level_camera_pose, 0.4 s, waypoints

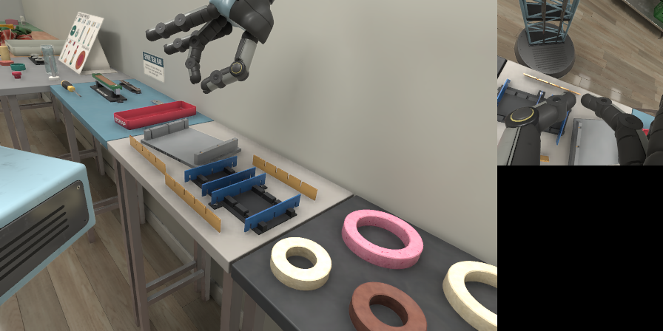R -75 126 588, -52 81 -27, -79 -33 52, 6, tips 0 -18 175, 30 121 160, 0 11 176, -30 121 160. Camera 1262, 4 46 89, 100 -8 0
R481532397448581473421467552006t500500500i500500500m500500500r500500500

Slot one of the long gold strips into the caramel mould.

R466534410474585455403476510011t500500501i500503497m500505502r500503497
